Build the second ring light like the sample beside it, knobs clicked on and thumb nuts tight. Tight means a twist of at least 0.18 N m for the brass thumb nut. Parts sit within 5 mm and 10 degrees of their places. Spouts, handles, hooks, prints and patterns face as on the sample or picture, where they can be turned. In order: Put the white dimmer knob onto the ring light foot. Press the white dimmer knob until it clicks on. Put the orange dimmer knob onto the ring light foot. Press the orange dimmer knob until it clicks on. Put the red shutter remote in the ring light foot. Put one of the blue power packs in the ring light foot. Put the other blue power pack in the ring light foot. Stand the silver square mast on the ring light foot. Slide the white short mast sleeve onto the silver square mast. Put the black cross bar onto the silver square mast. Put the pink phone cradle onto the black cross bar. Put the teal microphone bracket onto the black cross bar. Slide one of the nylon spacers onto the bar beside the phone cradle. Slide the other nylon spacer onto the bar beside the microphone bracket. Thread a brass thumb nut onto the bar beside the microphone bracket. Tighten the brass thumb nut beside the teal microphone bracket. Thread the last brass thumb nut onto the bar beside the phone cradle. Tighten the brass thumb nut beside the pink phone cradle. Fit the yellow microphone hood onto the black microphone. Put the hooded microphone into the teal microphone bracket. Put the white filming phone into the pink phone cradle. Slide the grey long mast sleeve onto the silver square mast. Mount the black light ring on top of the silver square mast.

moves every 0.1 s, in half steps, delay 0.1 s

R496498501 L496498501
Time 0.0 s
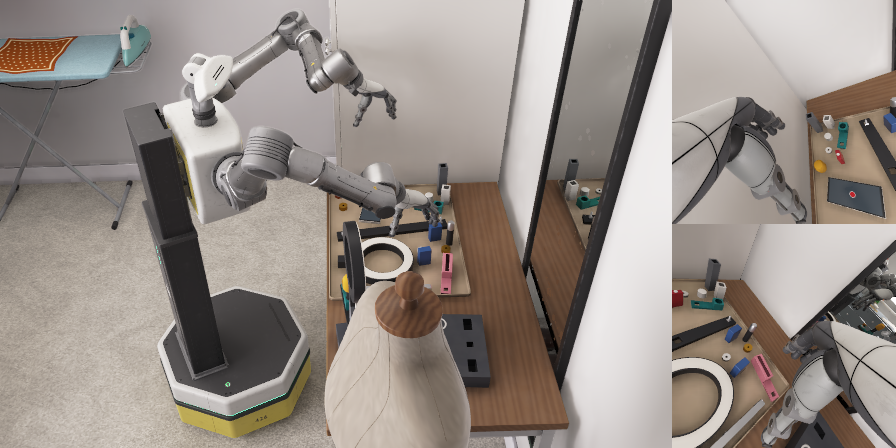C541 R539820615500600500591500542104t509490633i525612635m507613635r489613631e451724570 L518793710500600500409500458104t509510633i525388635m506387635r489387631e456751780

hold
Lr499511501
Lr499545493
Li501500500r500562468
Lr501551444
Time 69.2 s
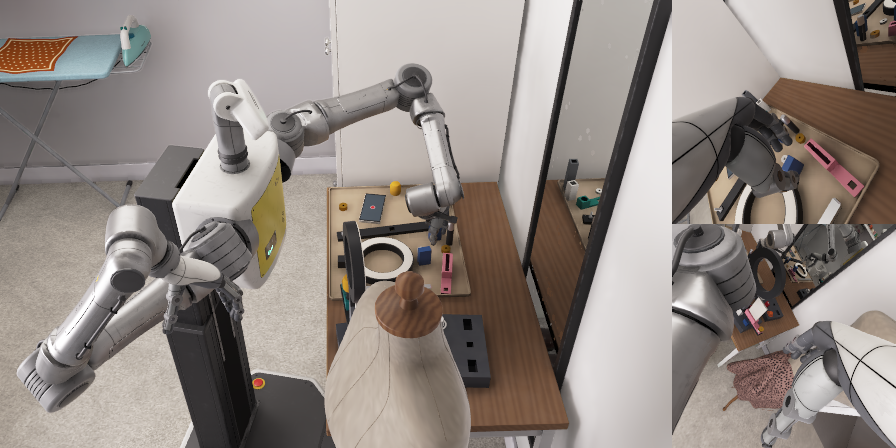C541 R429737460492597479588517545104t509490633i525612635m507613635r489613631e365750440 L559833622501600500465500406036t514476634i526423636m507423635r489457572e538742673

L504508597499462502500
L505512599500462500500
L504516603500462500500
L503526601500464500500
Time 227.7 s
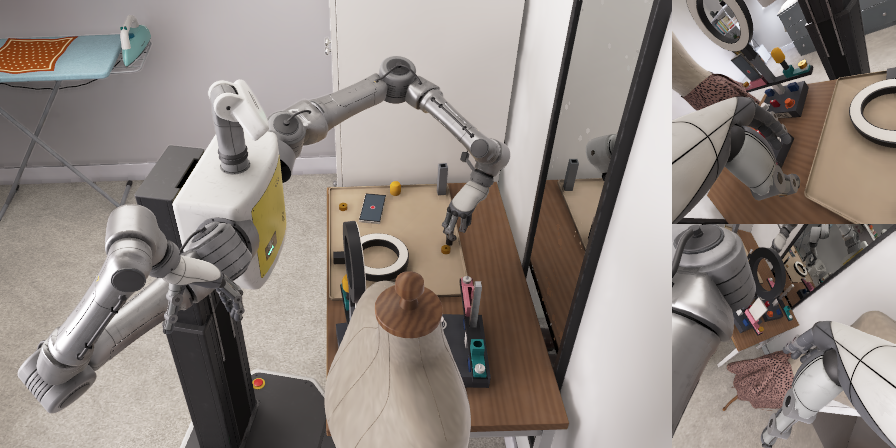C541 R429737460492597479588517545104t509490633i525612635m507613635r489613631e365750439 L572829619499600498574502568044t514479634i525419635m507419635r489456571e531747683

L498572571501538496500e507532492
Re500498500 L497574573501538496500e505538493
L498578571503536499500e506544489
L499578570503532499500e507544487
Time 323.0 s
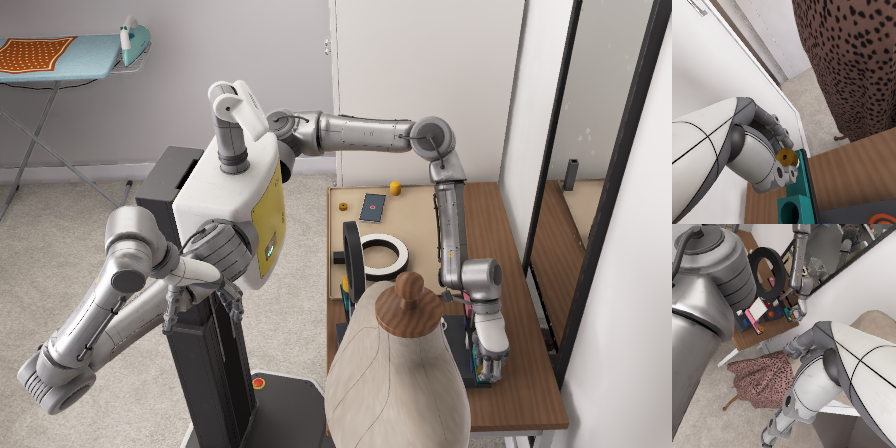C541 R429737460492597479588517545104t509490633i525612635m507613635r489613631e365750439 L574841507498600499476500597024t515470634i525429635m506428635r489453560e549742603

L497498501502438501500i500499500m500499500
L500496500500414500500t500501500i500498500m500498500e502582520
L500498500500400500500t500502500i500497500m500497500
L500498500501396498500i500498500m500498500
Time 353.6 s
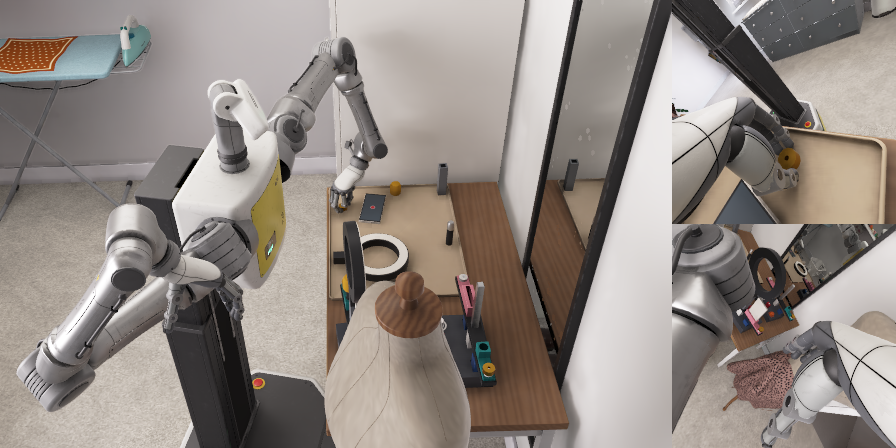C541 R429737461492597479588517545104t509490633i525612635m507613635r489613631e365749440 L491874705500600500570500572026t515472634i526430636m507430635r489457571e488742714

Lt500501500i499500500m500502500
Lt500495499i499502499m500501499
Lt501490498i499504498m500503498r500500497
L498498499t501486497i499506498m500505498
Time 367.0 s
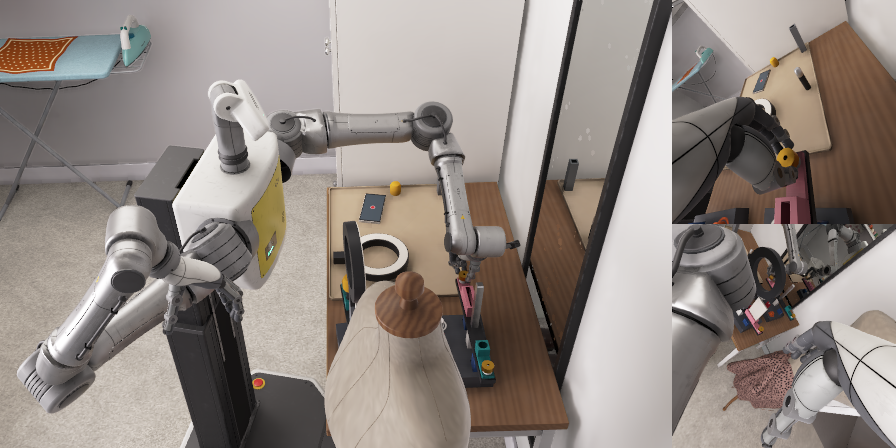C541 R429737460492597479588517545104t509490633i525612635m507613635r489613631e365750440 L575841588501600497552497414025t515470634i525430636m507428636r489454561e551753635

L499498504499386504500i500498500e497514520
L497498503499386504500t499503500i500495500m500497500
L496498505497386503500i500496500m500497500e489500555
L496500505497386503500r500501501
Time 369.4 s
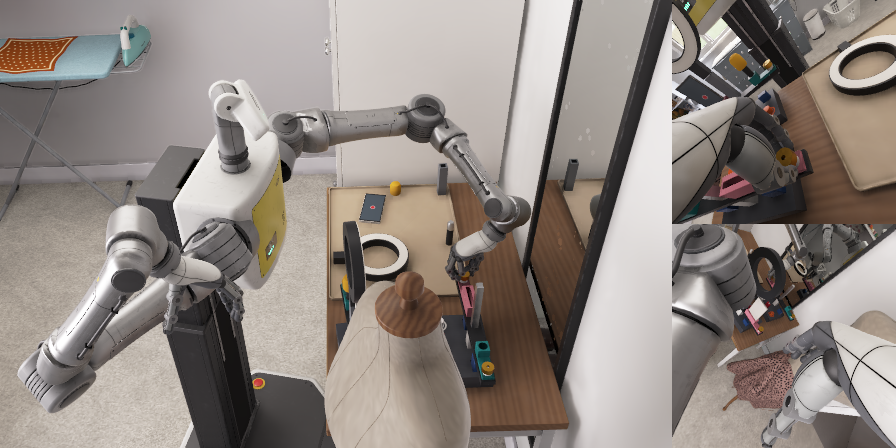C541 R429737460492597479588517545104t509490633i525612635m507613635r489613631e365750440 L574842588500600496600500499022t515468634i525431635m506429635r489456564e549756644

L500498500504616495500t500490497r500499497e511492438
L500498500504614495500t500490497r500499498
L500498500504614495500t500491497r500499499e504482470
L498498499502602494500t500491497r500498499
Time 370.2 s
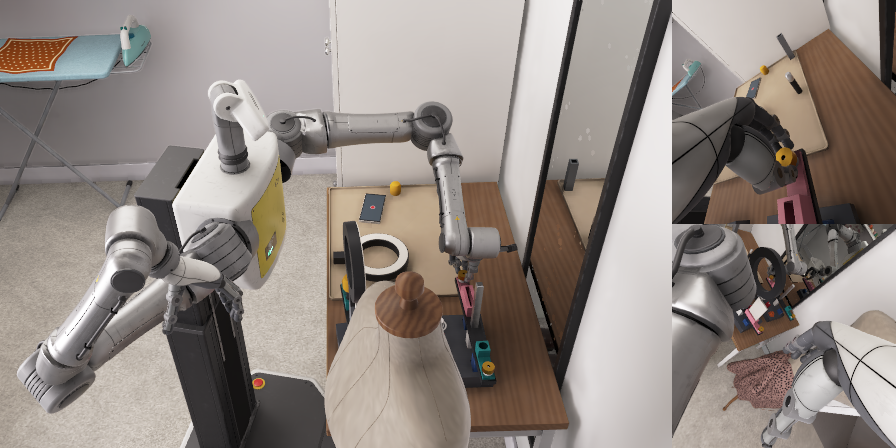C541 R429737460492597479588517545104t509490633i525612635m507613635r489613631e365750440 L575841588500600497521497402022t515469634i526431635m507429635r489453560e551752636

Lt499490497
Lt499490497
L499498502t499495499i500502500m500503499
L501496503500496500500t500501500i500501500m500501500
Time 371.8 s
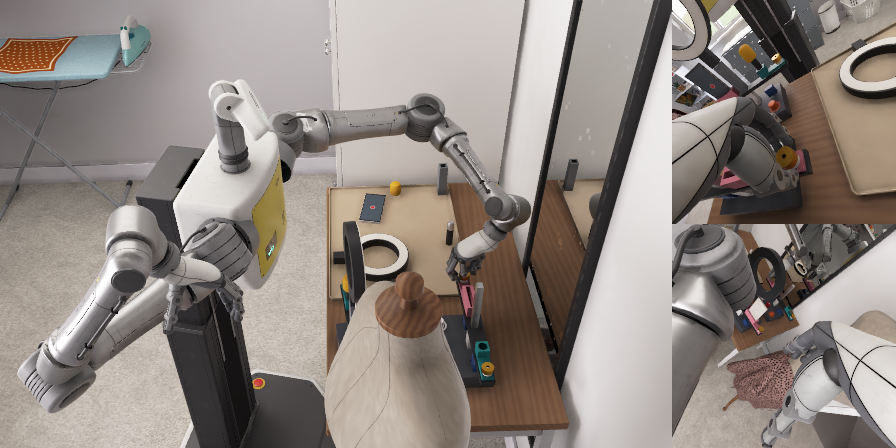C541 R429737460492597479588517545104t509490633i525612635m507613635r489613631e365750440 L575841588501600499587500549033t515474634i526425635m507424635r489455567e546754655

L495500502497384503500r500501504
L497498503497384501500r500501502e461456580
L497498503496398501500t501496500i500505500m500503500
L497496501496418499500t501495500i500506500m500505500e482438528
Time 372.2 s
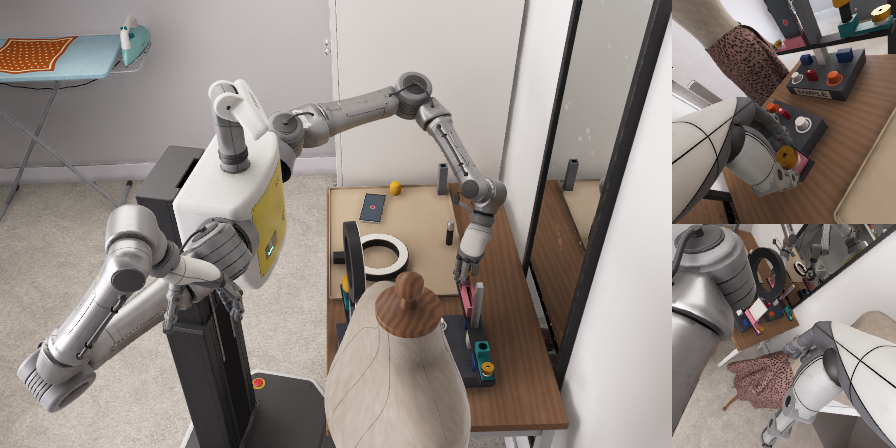C541 R429737461492597479588517545104t509490633i525612635m507613635r489613631e365750440 L575841588500600499525501597032t515473634i526426636m507424635r489456571e539746671

L496498501496448499500t501495500i500507500m500505500
Lt501496500i500501499m500505500
L497500501498510499500t500501500m500505500
L499500504500536500500t500498499i499504499m500501499
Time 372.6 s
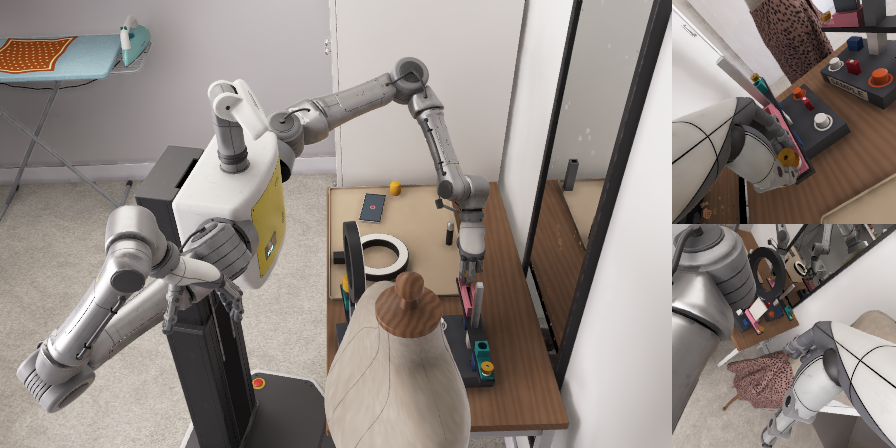C541 R429737460492597479588517545104t509490633i525612635m507613635r489613631e365750440 L574841588501600498506502600025t515470635i526429635m507430636r489457571e538741672

L499500504501564498500t501492498i499507499m499502498r500500499e512554485
L499498504501590498500t501487497i499507499m499503498r500500497
L497498501501608498500t501487497i499508498m500505498r500500497e535550432
L498498499501614498500t501489497r500500497
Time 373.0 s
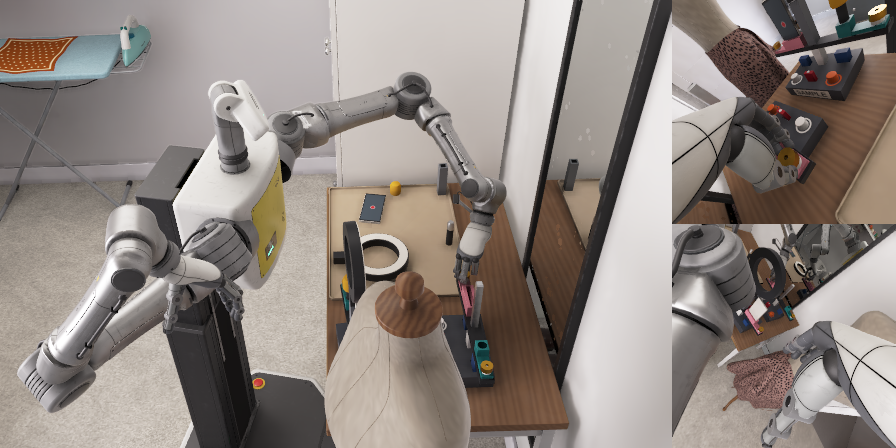C541 R429737461492597479588517545104t509490633i525612635m507613635r489613631e365750440 L575841588501600498560501580022t515468634i526431636m506429635r489456569e542752666

L500498500501616498500t500489497r500500497e540528400
L499500502503614499500t500489497r500500497
L500498500503614497500t500489497i499508498r500500497e528510402
L500498500504616495500t500489497r500499497
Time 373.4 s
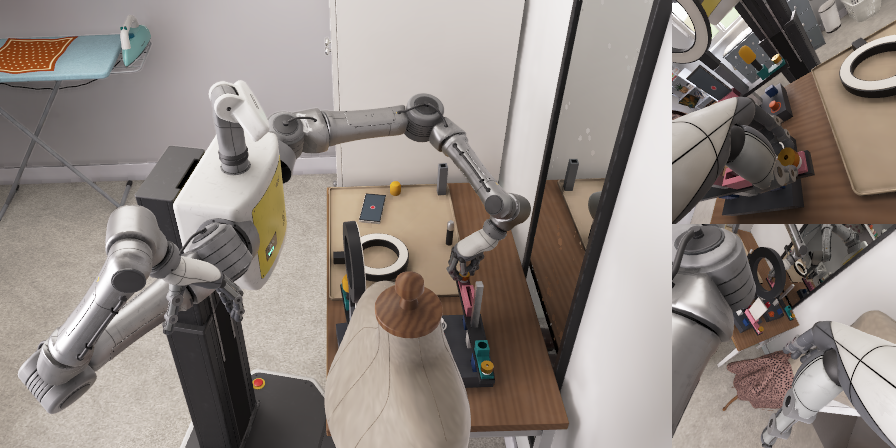C541 R429737460492597479588517545104t509490633i525612635m507613635r489613631e365750440 L575841588500600497600500509022t515468634i526431636m507430635r489456565e548756647

L500498500504614495500t500489497r500499497e517498423
L499498502503614497500t500489497r500499497
L502498501503616497500t500489497r500499498e505486455
L500498500502616494500t500489497r500499499
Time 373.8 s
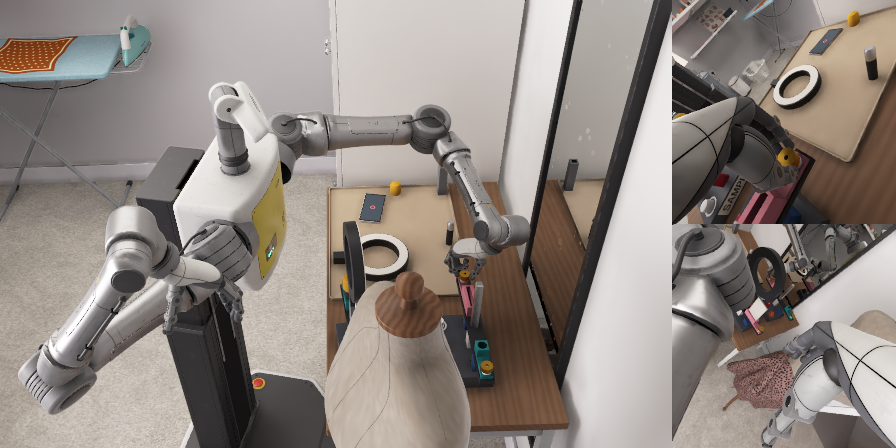C541 R429737460492597479588517545104t509490633i525612635m507613635r489613631e365750440 L575841588500600497574498433022t515469634i526431636m507430635r489455561e551755636

L498498499502604494500t500489497r500498499
L497500501501584496500t500489497
L500498500501554498500t500489497m500504499
L499500502501522498500t500489497
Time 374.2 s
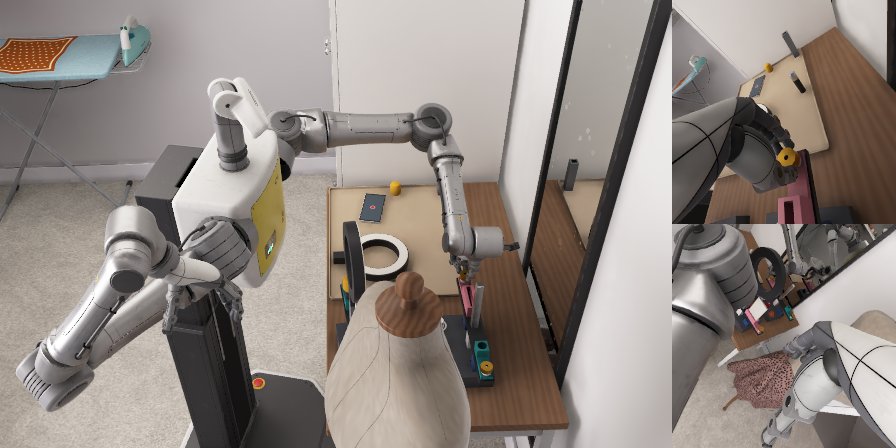C541 R428737460492597479588517545104t509490633i525612635m507613635r489613631e364749440 L575841587500600498523498403022t515469634i526431636m507430635r489453560e551753636

L499500502501490498500t500494499i499504499m500502499e503496492
L499498502500464500500t500501500i500501500m500500499
L499498504499436502500i500499500
L499496504499410502500t500501500m500499500
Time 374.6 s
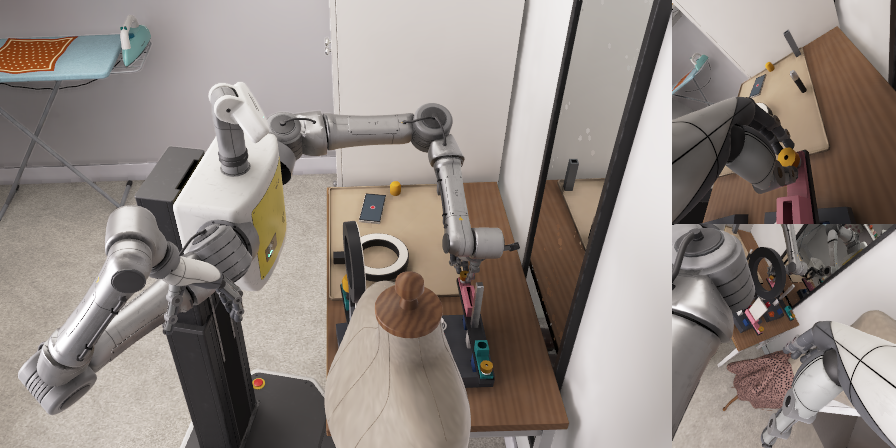C541 R429737460492597479588517545104t509490633i525612635m507613635r489613631e366750439 L575841587501600498544498410024t515470634i526431636m507429635r489453560e551754635

L496500505499392502500i500499500e497514509
L497498503499388504500t500501500i500498500m500499500
L499498504499386504500t499504500i500495500m500496500e494508534
L496502505499386504500i500496500
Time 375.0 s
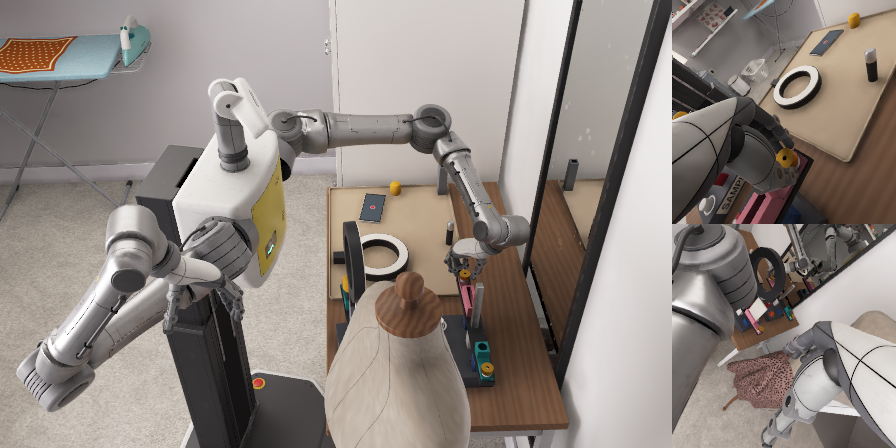C541 R429737460492597479588517545104t509490633i525612635m507613635r489613631e365750440 L575841588501600498595499469029t515472634i526428636m507426635r489453560e550756639

L499498504497386501500t500502500i500496500m500498500r500501502e485500573
L498498506497388501500r500503506
L496498505497386501500i499499500r500503507e472486592
L496496505497386503500r500502507
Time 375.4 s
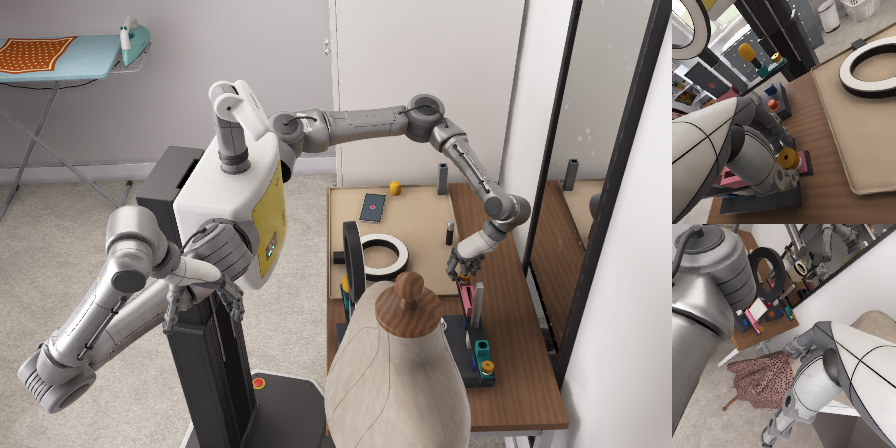C541 R429737460492597479588517545104t509490633i525612635m507613635r489613631e365750440 L575841588501600499587500549034t515474634i526424636m507424635r489456566e546755656

Re501498498 L497498503497386503500r500500505e462472590
L497500501496386501500r500500503
L496498501496398501500t501497500i500505499m500503500r500500502e469448559
L496496501496418499500t501495500i500506499m500504500
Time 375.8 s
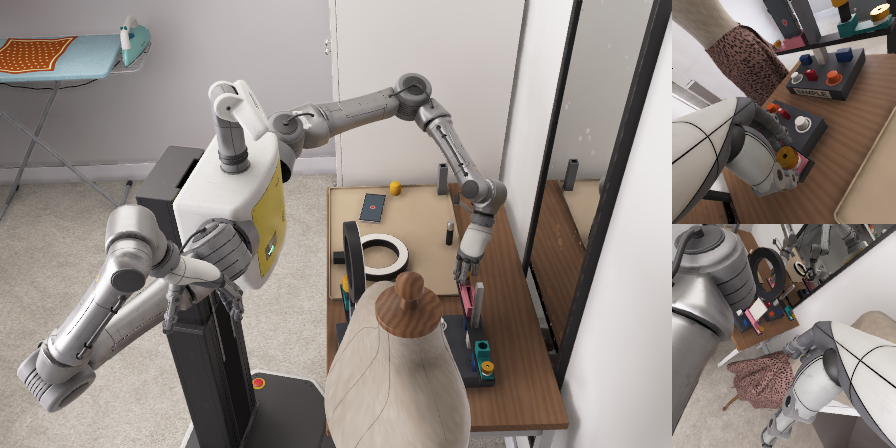C541 R429737461492597479588517545104t509490633i525612635m507613635r489613631e365750440 L575841588500600499525501597032t515473634i525425635m507425635r489456571e539747671

L496496501498448499500i500505500m500504500
Lt501496500i500499500m500504500
L497500501498510499500t500501500m500505500
L499500504499536497500t500498500i500501500m500501500
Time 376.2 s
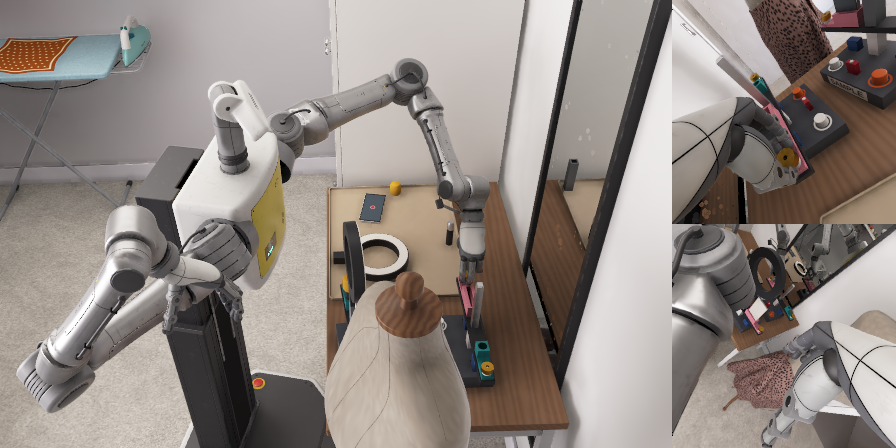C541 R429737460492597479588517545104t509490633i525612635m507613635r489613631e365750440 L574841588500600498506502600026t515470634i525428635m507429636r489457571e538742673

L499500504501564498500t500493498i500505499m499502498r500500498e512554485
L499498504501590498500t501488497i499507499m499503498r500500497
L497498501501608498500t501489497m500505498r500500497e535550432
L498500499501614498500t500490498r500500497
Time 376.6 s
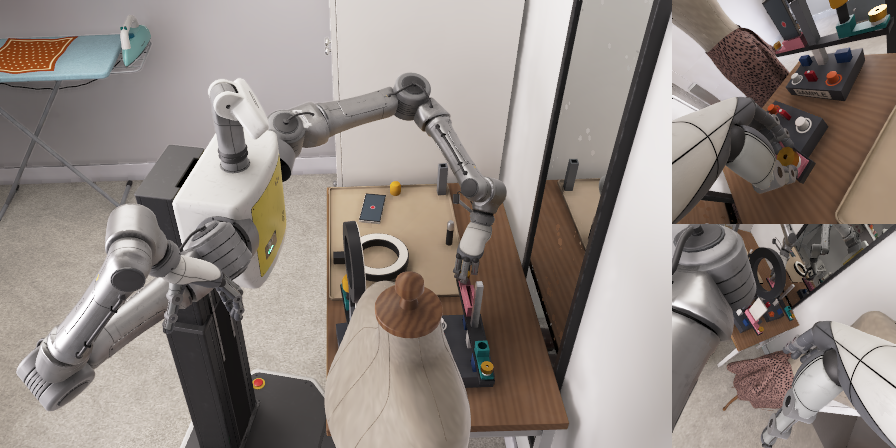C541 R429737461492597479588517545104t509490633i525612635m507613635r489613631e365750440 L574841588501600498561501579022t516468634i525430635m506429635r489456569e542753666

L500498500501614498500t500490497i499506498m500506498r500500497e539522401
L500498500503616499500t500490497r500500497
L500498500503616497500t500490497r500500497e529508400
L500498500503614497500t500490498r500499497
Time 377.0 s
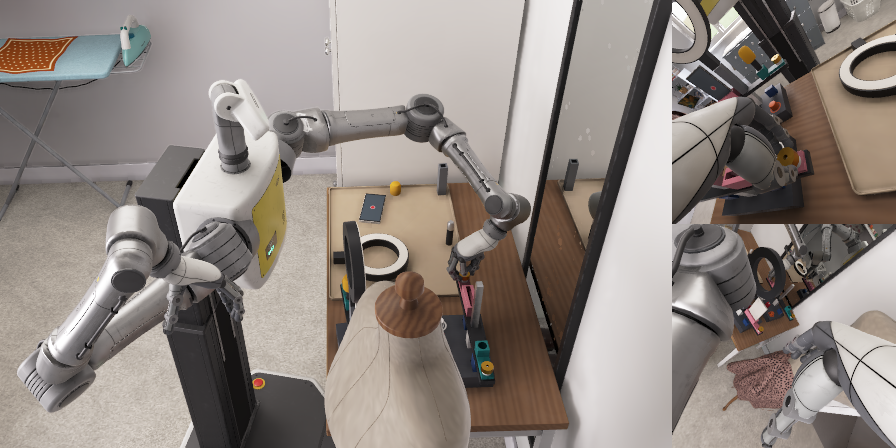C541 R429737460492597479588517545104t509490633i525612635m507613635r489613631e365750440 L575841588500600497600500509022t515468634i525430635m507429635r489456565e548757647

L499498502504614495500t500490498r500499497e515498429
L500498500504614495500t500490497
L500498500504616495500t500489497i500505499r500499498e507488456
L500498500503616497500t500489497
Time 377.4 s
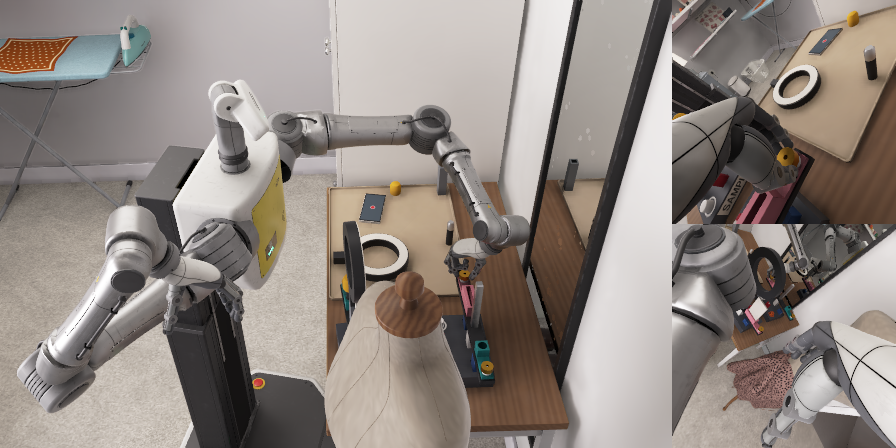C541 R429737460492597479588517545104t509490633i525612635m507613635r489613631e365750440 L575841588500600497575498433022t515468634i525430635m506429635r489455562e550756636

L499498502501604496500t500490497r500499499
L499498502501584496500t500490498r499499499e501484496
L499498502501556496500t500490498
L497498501501526498500t499490498
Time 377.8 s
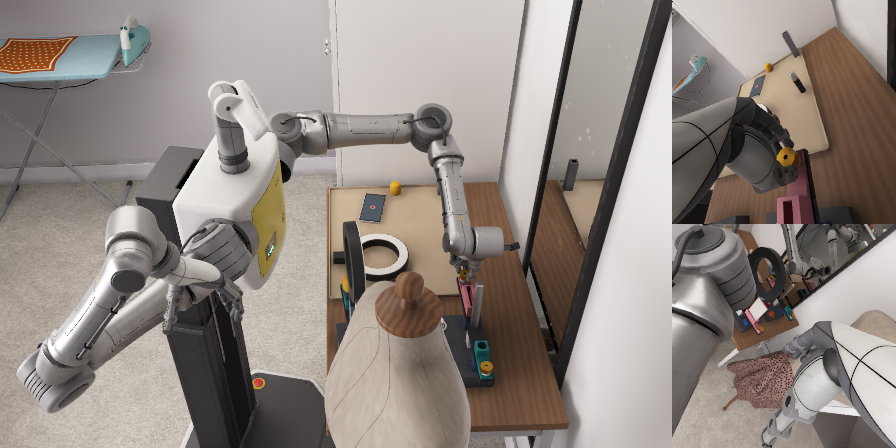C541 R429737460492597479588517545104t509490633i525612635m507613635r489613631e365749440 L575841588500600498523498403022t515468634i526430635m507429635r489454560e551753636

Lt499491498m500504499
Lt499493498i499504499m500503499
Lt499493498
L499500502t499497499i500502499m500502499
L501500503502496501500t500499500i501500500m500501500
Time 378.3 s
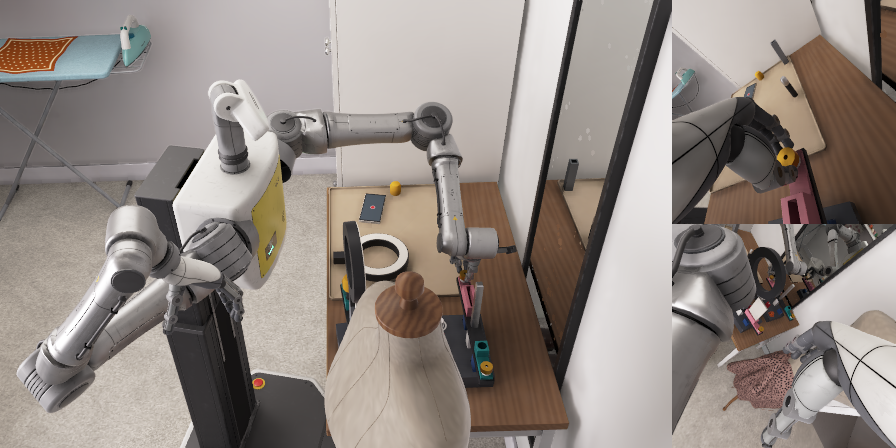C541 R429737460492597479588517545104t509490633i525612635m507613635r489613631e365749440 L575841587500600498520498402023t515469634i526430635m507429635r488454560e551753636

L501500503502482501500t500501500i500499500m500499500
L501498503500464500500
L499500504499438502500i500499500m500499500
L499500504499410502500t500501500i500498500m500499500e498512499
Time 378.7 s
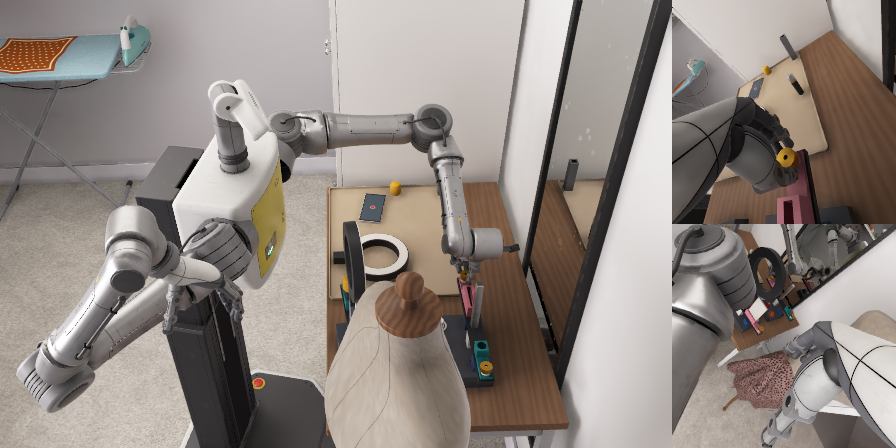C541 R429737460492597479588517545104t509490633i525612635m507613635r489613631e365749440 L576841587501600498538498407026t515470634i526429635m507428635r488454560e551755635

L499500504499394502500t499504500i500496500m500496500
L499496504499388502500m500497500
L498498506499386502500r500501503e495512538
L498498506499386502500i500499500r500501506
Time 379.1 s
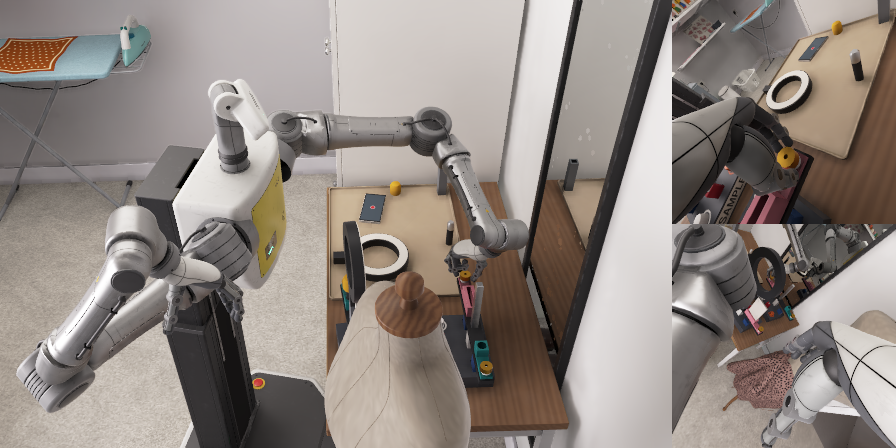C541 R429737460492597479588517545104t509490633i525612635m507613635r489613631e365750440 L575841588501600499591499459033t515474634i526425635m507425635r488454560e550757639

L498498506497386501500r501501506e486498569
L496496505497386501500r501501506
L497496503497386501500r500501505e472486592
L497500503497386503500r500501504
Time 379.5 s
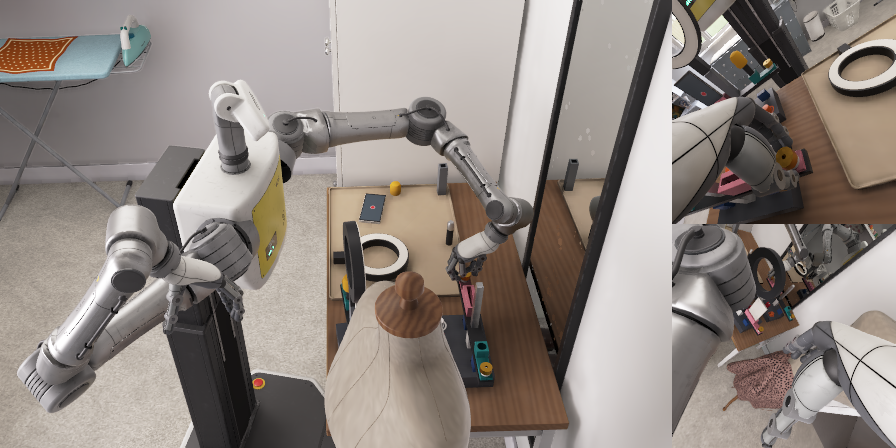C541 R429737460492597479588517545104t509490633i525612635m507613635r489613631e365750440 L575841588501600500592499540034t514474634i526425635m507424635r489456568e546756656

L497498503496386501500e464470589
L497498503497386501500
L497496501497398501500t501497500i500503500m500503500
L496496501496416499500t501495500i500504500m500505500e479446535
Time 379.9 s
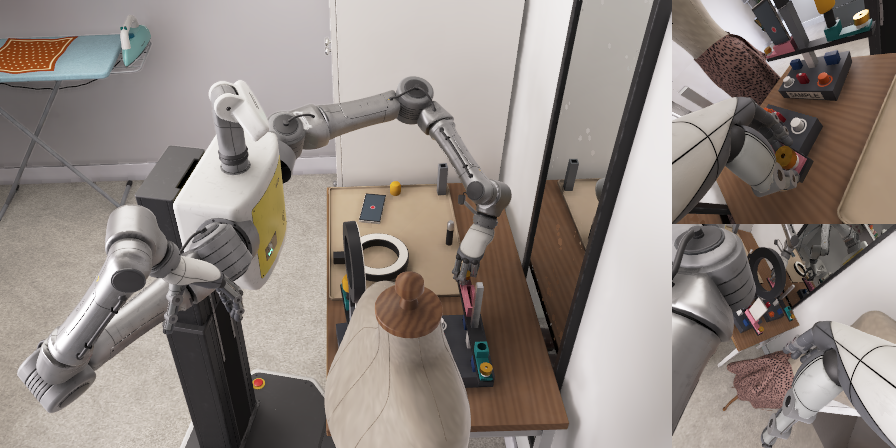C541 R429737461492597479588517545104t509490633i525612635m507613635r489613631e365750440 L575842588499600500533500594033t514474634i526425635m507425635r489456571e539748671

L496498501496446499500i500504500m500505500
L496496501496480499500t501496500i500504500m501500500
L497500501499512497500t500501500i500504500m500499500
L497500501501536498500i499502500
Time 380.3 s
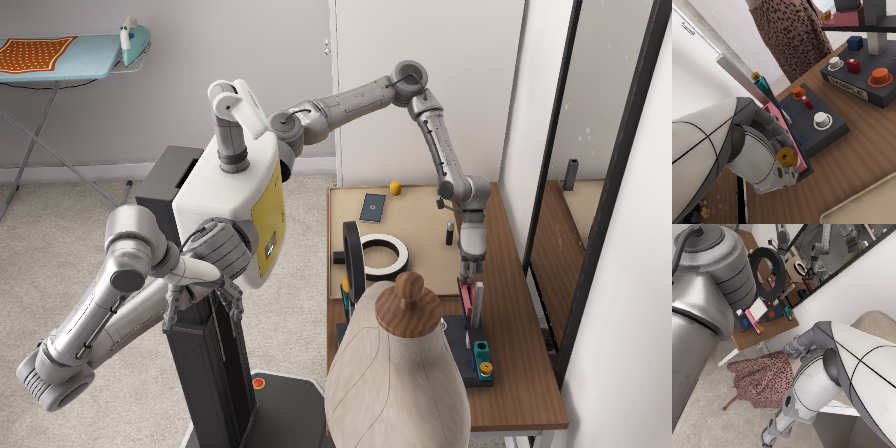C541 R429737460492597479588517545104t509490633i525612635m507613635r489613631e365749440 L575841588500600499503501600025t515470634i526429635m507427636r489456571e537743673

L499500504501562498500t500496499m500504499e516546480
L499498504500590500500t501491498i499502499m500506498r500500497
L500498500500608500500t501487497i499505498m500507498e536548428
L500498500500614500500t501489498r500500497
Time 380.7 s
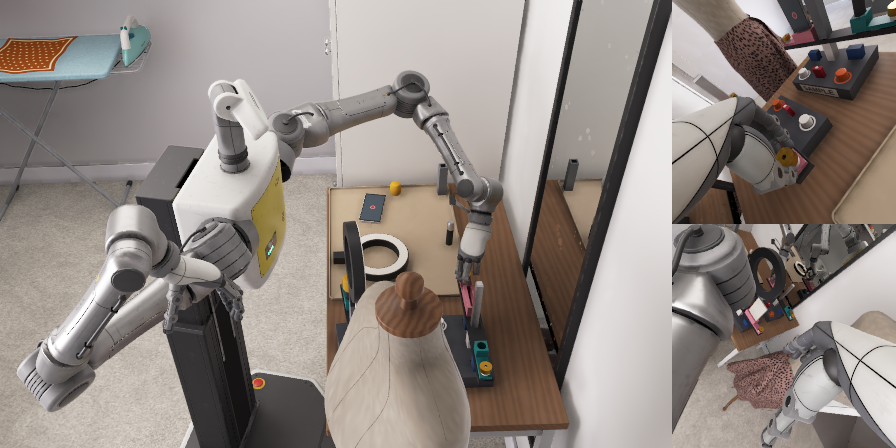C541 R429737461492597479588517545104t509490633i525612635m507613635r489613631e365750440 L575842588501600499552501585023t515469634i525430635m507429635r489456569e542753666

L500496500501614498500t500490498r500500497e536524405
L497498501501616498500t500490498r500500497
L498498499503616499500t500490497r500500497e526510403
L500500500503614497500t500490497r500499497
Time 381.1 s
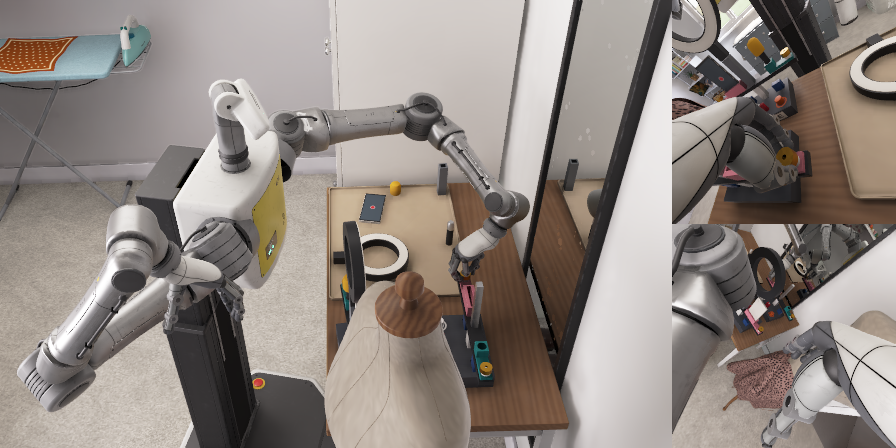C541 R429737460492597479588517545104t509490633i525612635m507613635r489613631e365750440 L575841588500600497598501519022t515468634i525430635m507429635r489456565e548758647

L502496501503616497500t500490497r500499497e517498423
L500498500503614497500t500490498r500499497
L500498500501614496500t500490498r500499498e507484456
L499498502502614494500t500490498
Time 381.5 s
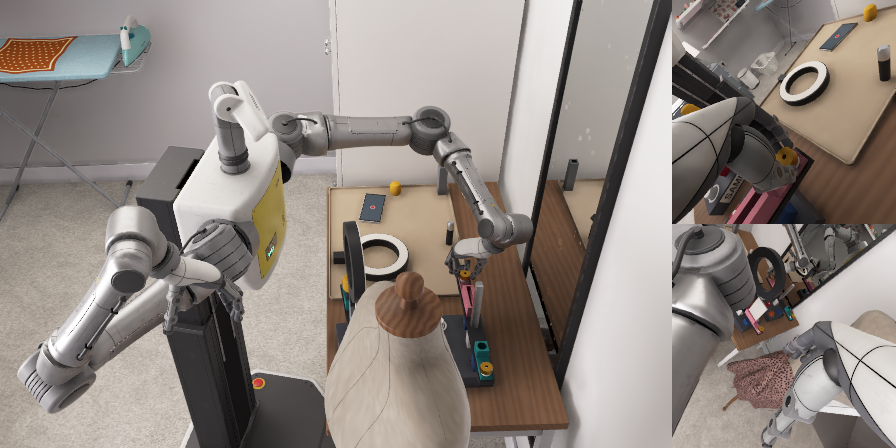C541 R429737460492597479588517545104t509490633i525612635m507613635r489613631e365749440 L575842588499600497581499441022t515468634i525430635m507429635r489455562e550757636

L499498502502604494500t500490497r500498499
L497500501501584496500t500490497
L500498500501554498500t500490497
Lt500490497
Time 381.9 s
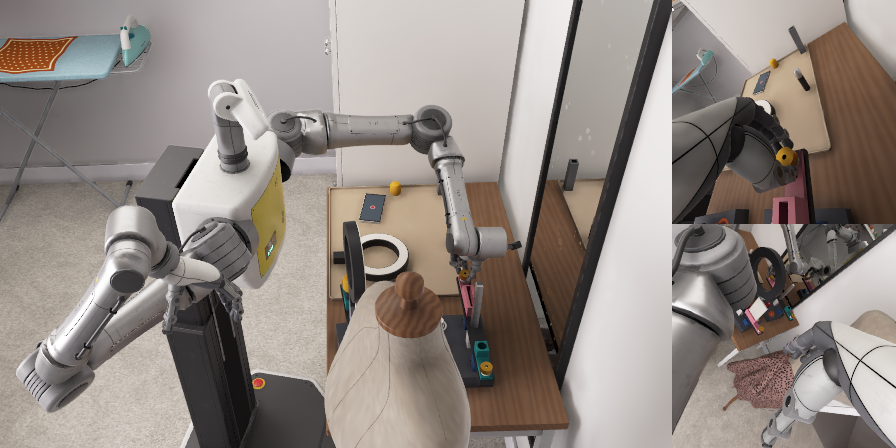C541 R428737460492597479588517545104t509490633i525612635m507613635r489613631e365749440 L575841588500600498526498403022t515468634i525430635m507429635r489453560e551754636

L499498502501490498500t500495499i500502500m500503499
L499498504500464500500t500500501i500501500m500501500
L499498504500436500500t500501500i500499500m500499500e501508490
L499500504499410502500
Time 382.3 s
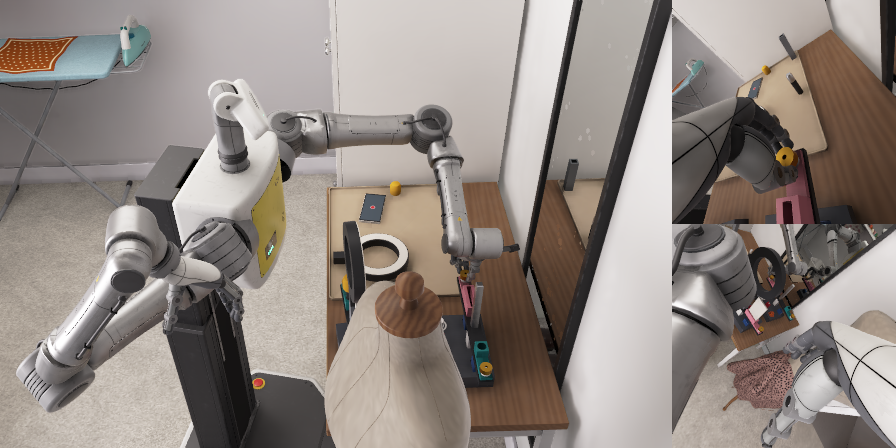C541 R429737460492597479588517545104t509490633i525612635m507613635r489613631e365750440 L575841588500600498538498407024t515470634i525430635m507428636r489453560e551755635

L499498504499392502500t500500499i500498500m500499500
L498498506499386502500t500501500m500499500e496510522
L496500505499386504500t499503500i500497500m500497499
L497498503499388504500m500497499
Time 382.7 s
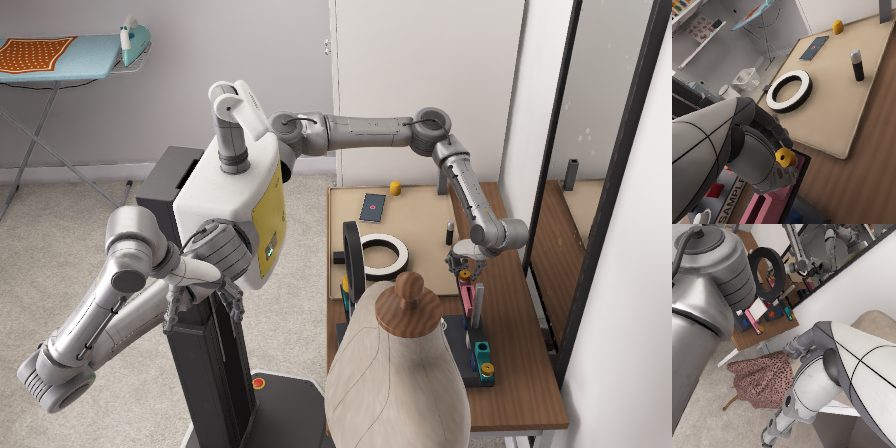C541 R429737460492597479588517545104t509490633i525612635m507613635r489613631e365749440 L575842588501600499592499460027t515471634i525428635m507426636r489453560e550758640

L498498506499388502500t500503500i500498500m500498500r500501503e484498569
L499498504497386501500i500498500r500503506
L497498503497386501500r500503507e471488594
L497498503497386501500r500502506
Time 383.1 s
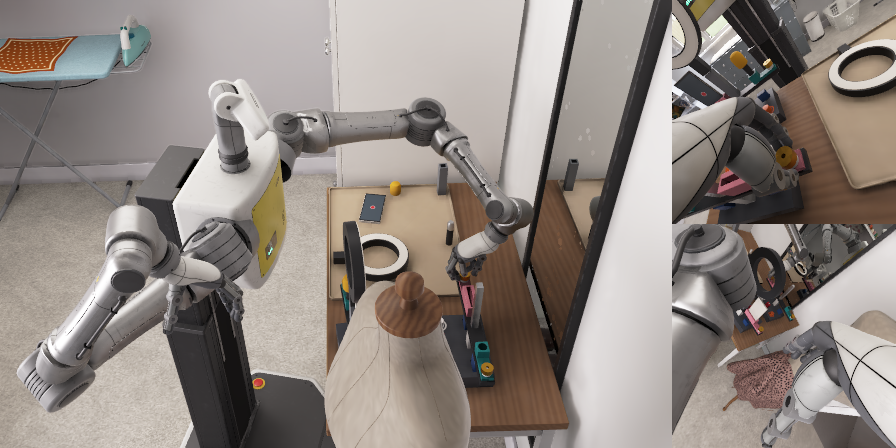C541 R429737460492597479588517545104t509490633i525612635m507613635r489613631e365750440 L575842588501600499592500540033t515474634i525425635m507423635r489455565e546757656

L496498505497386501500t500501500r500501505e464470591
L497498503496386501500r500500503
L497498501496396501500t500497501i500502501m500504500r500500502
L496496501496416501500i500504501m500505500e479446535
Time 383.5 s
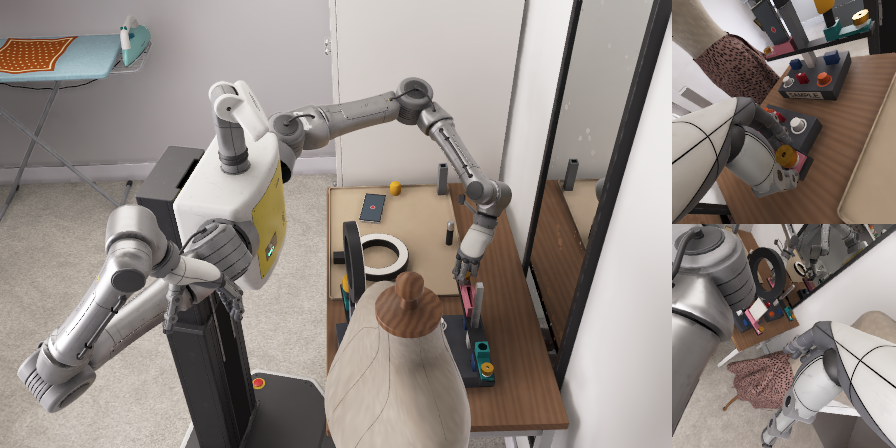C541 R429737461492597479588517545104t509490633i525612635m507613635r489613631e365750440 L575842588500600500534500594034t515474634i525425635m507424635r489457571e538749672

L496496501496446499500t501495500i500505500m500505500
L496496501498480499500t501494500i500507500m500506500
L497500501498510499500t501495500i500507500m500501500
L499500502499536497500t500499499i500502499m500502499
